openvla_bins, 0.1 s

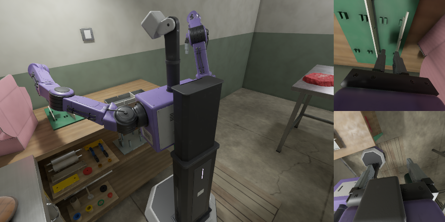R 188 -440 1175, 4 86 50, 82 -31 48, 94. L -714 -59 1001, -10 75 65, -80 33 -50, 24. Base. Camera 537, -4 -86 -50

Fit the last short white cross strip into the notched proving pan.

128 128 128 128 128 128 255 122 132 128 128 125 127 64 128 128 128
